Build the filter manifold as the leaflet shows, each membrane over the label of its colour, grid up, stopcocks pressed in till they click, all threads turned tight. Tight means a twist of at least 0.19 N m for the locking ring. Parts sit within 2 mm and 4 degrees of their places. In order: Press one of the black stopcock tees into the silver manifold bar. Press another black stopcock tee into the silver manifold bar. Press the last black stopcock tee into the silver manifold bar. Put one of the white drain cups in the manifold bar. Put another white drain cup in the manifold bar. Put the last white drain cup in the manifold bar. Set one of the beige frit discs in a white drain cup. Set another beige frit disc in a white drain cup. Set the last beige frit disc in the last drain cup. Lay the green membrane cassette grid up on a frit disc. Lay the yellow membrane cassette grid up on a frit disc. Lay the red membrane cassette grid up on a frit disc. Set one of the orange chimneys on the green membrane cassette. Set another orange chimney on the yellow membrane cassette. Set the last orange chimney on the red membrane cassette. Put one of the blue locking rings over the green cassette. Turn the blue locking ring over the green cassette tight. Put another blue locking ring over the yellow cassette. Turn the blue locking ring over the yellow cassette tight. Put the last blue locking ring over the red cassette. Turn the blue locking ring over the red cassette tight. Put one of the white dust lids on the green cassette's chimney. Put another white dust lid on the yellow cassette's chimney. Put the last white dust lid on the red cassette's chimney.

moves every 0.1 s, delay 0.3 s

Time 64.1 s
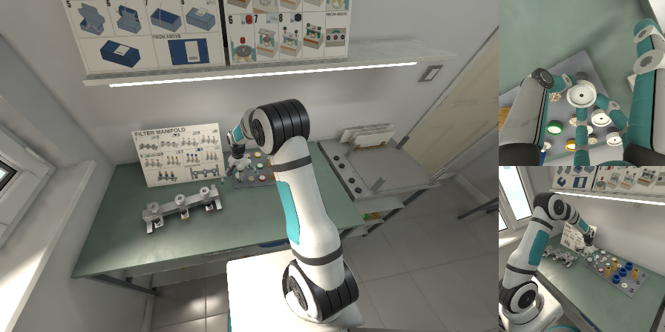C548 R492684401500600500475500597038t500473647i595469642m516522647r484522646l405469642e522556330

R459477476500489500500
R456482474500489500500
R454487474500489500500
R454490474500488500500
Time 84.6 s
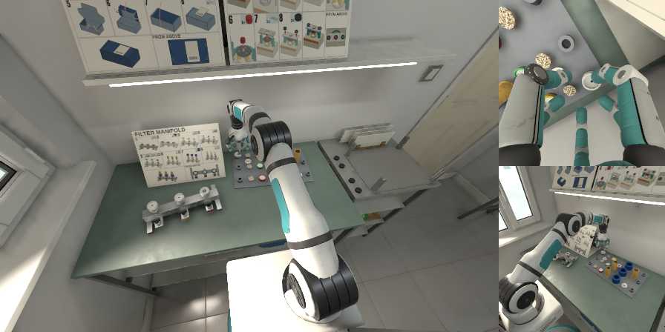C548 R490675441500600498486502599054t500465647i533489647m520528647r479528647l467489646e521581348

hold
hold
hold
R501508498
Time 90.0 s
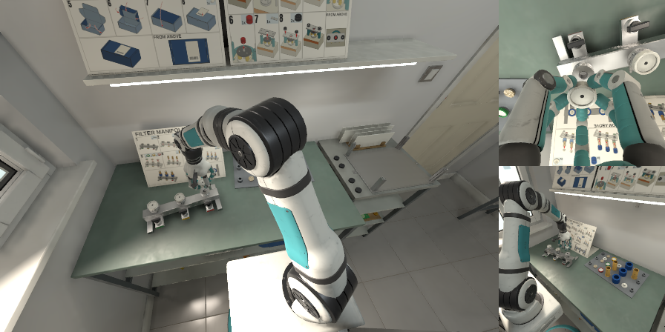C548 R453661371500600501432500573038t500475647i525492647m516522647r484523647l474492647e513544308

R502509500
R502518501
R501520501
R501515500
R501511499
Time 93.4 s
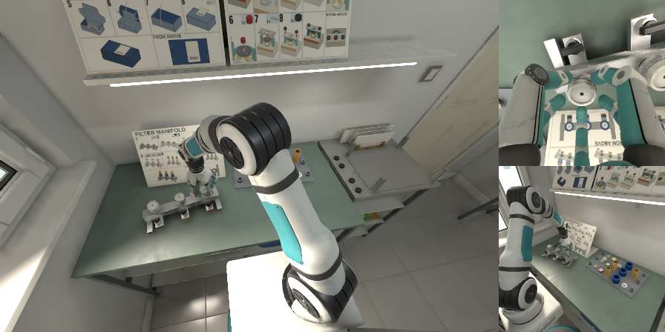C548 R453673371500600501432499573051t500466647i531490646m520527646r480527647l468489647e509548312

R501502500
R501502499
hold
hold
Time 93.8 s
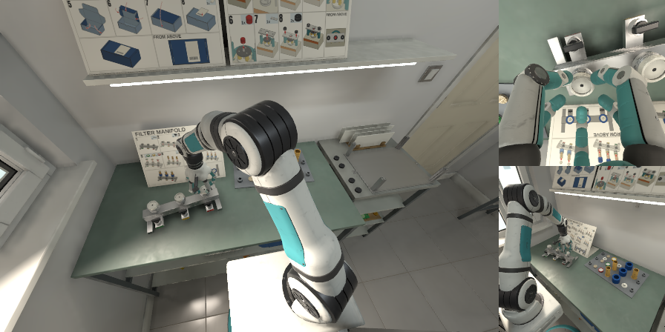C548 R453669371500600500432500573051t500466647i531490646m520526646r480527647l469489647e510547311

hold
Rt500498501i505499502m501503501r499502501l496499501
Rt500484505i519494505m509513505r491513504l483495504
Rt500465505i545485502m521530505r479530504l454485502
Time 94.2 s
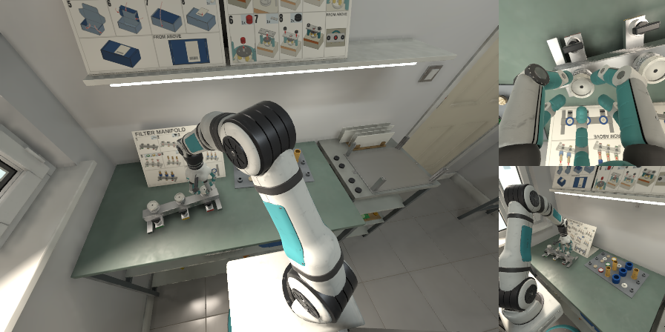C548 R453669371500600500432500573051t500466647i531490646m520526646r480527647l469489647e510547311

Rt500456501i567478487m528539500r472539500l436479490
Rt500463495m524533495r476533495l445482484
Rt500477494i531490486
Ri513496491l486496491
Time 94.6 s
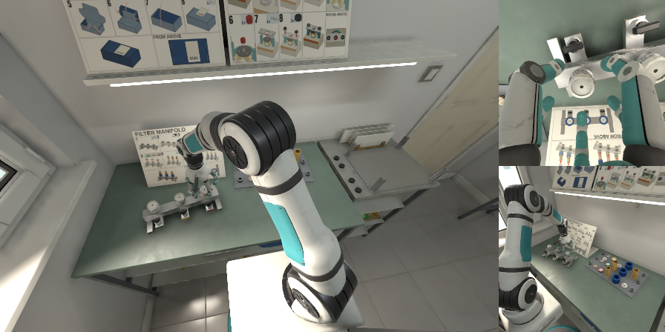C548 R453669371500600500432500573100t500441652i562480652m534547652r466546652l438480652e510547311

Rt500496499i510497492l489497491
Ri509497493l491497493
Ri506498495
R504499501t500507500m498497500r502497500
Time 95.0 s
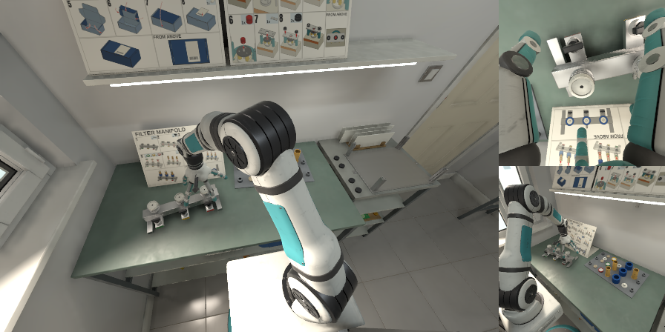C548 R453669371500600500432500573158t500410646i607466634m553572647r448572647l393466634e510547311

R509499504500502500500t500510500m496494500r504494500
R516498508500505500500t500512500m494492500r506492500
R521498511500506500500t500509500m494492500r506491500
R526498513501508500500t500507500m494492500r506491500
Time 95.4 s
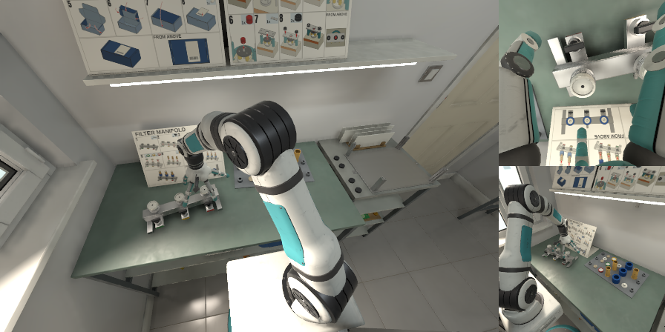C548 R454669372500600500432500573157t500414647i612464629m551571647r449570647l387463629e510547311

R530498515501509500500t500504500m494492500r506491500
R533498517500510500500t500504500m494491500r507491500
R533499519500510500500t500505500m493491500r507491500
R533501519500510500500t500507500m493491500r507491500
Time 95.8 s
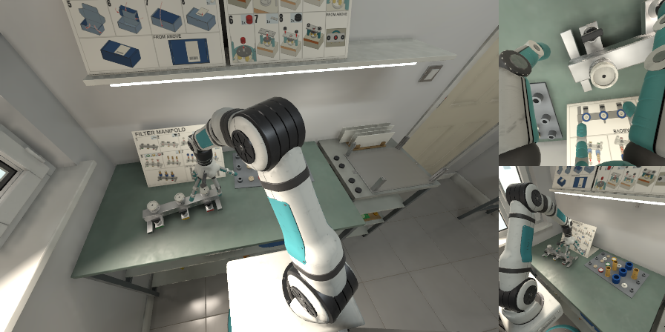C548 R465669378500600500442500581129t500427647i613464629m543559647r458558647l387463629e515546313

R534503518500510500500t500508500m493491500r507491500
R534505518500510500500t500508500m494491500r507491500
R533507518500510500500t500508500m493491500r507491500
R532508518501510500500t500508500m493491500r507491499
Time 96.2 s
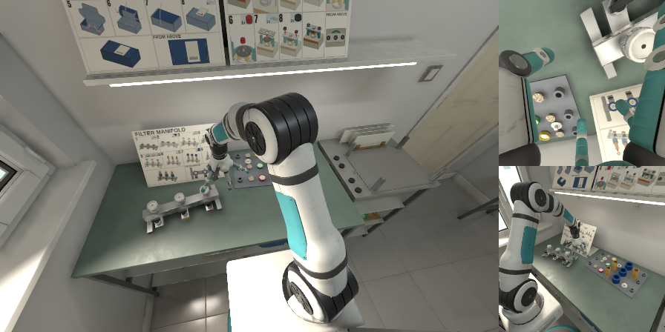C548 R477669385500600500453500588109t500433647i613464629m536549647r465548647l387463629e519545315

R533508517501510500500t500508500m493490496r507490495
R533507517500510499500t500509500m493490492r507490491
R531507517500510499500t500510500m494491489r506491489
R528507516501509500500t500510497m494492490r505492491
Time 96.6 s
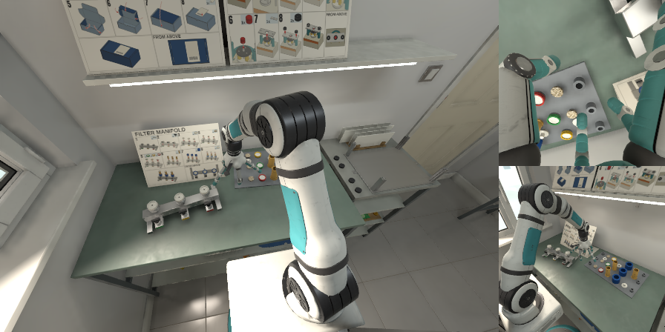C548 R491673394499600500467500594084t500444647i613464629m528539647r473537646l387463629e524547320

R524506512501507500500t500511493m498496494r502497495
R519504509500505500500t500511490m498497497r502497498
R514502507500504500500t500510489m498497499
R509501504t500505494
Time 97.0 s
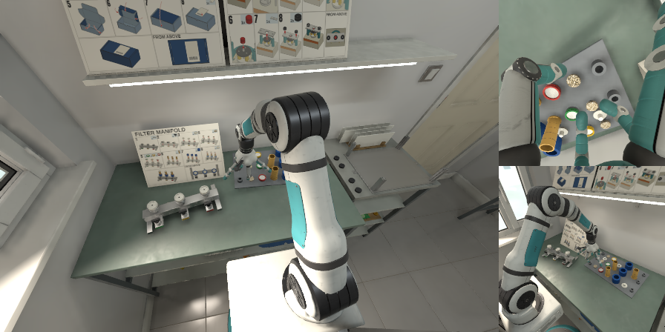C548 R503677401500600500481500598056t500456645i613464629m519527635r481526634l387463629e528549325

R505500501500501500500t500502496
Rt500502499
Rt500503499
Rt500500501m499499499r501499499l501500501
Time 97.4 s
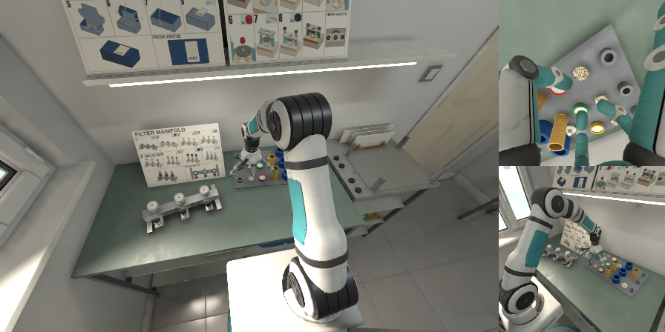C548 R508678404500600500485500599045t500467634i613464629m517524633r483524633l387463629e530551327

R500504499t500499500m500500499r501500500l501500500
R501513499
R501523499501500499500t500502499i498500502m499499499r501498499l501501501
R501530498t500504498i494502505m498497499r502497498l502501502
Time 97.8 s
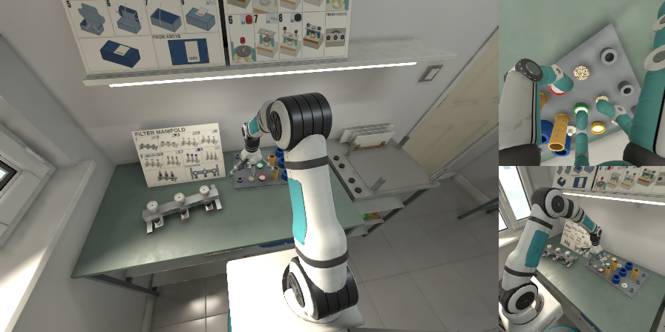C548 R508678404500600500485500599043t500468633i613464629m517523632r483523632l387463629e530551328

R501531498l504501503
R502527499t500503498i494502505l505502504
R501521500t500500501i505498496m502503501r498502501l493498494
R501516499i506498495
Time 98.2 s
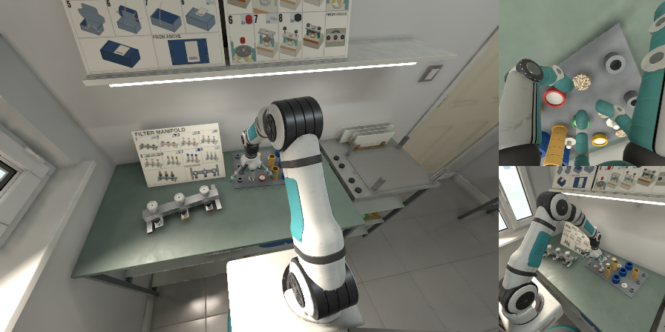C548 R508689403501600500485500599039t500471632i609465632m516521631r484522631l392465634e529555331

R501509499
R501503499r499501501l496499496
Ri502500498l498499498
Rl498499498
